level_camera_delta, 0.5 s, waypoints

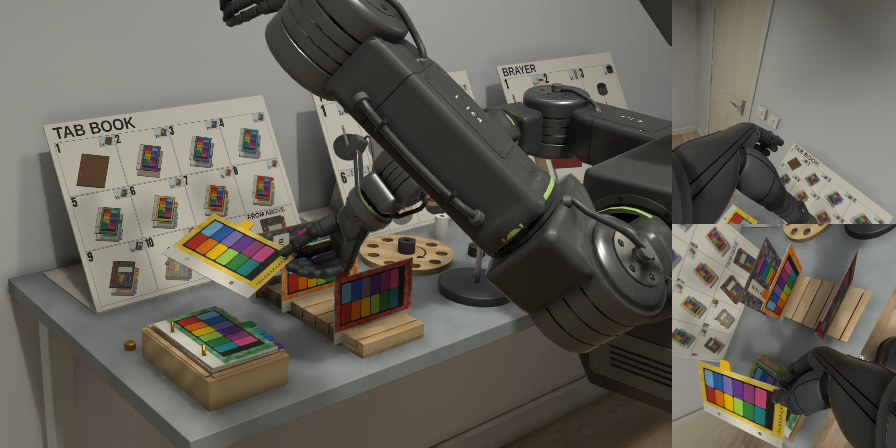R -43 472 1152, -94 32 -14, 21 83 52, 0, tips 14 38 104, 18 46 105, 5 45 105, -10 39 102, -23 41 92. L -81 153 1219, -15 53 83, 98 0 18, 81, tips 13 10 103, 18 -89 104, 3 -90 105, -11 -90 102, -24 -88 86. Base. Camera 643, 2 35 94, 100 -4 0

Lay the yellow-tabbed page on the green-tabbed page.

R478555462471525503500t502531481i498479489m500489494l500500500 L500500500500500500500 B500500500
